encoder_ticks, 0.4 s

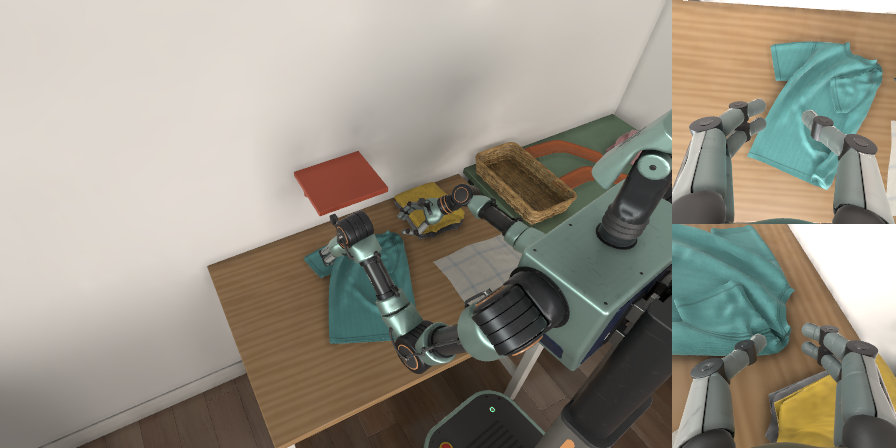R joints 21 -5 72 33 -58 17, 657 -77 81, 54 53 -65, 82 -52 26, 39, tips 0 -29 146, 12 28 147, -12 28 147. L joints 23 5 106 10 -103 83, 588 242 221, 43 -8 -90, -19 -98 0, 40, tips 0 29 146, 12 -28 146, -12 -28 147. Torso joints 771. Base. Camera -135 734 1297, 56 -38 -74, -59 -81 -3
2284,1996,2862,2427,1388,2238,39,0,-29,146,12,28,147,-12,28,147,2306,2108,3259,2165,875,2993,40,0,29,146,12,-28,146,-12,-28,147,771,0,0,2048

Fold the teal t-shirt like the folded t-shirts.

2206,1975,2990,2309,1405,2443,39,0,-29,146,12,28,147,-12,27,147,2306,2108,3259,2165,875,2993,39,0,29,146,12,-27,146,-12,-28,147,771,0,0,2048
